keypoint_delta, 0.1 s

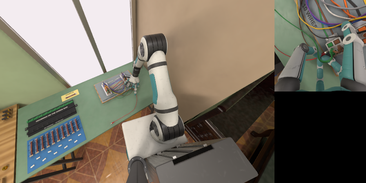R -50 807 539, -21 93 -29, 77 35 53, 4, tips 0 -9 132, 90 -31 145, 6 9 133, -6 8 133, -89 -29 145. Base. Camera 832, 0 85 52, 100 0 0

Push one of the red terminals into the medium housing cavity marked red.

R496492501503502502496499498t500506496i500501500m496494495r504496496l500500500 B500500500
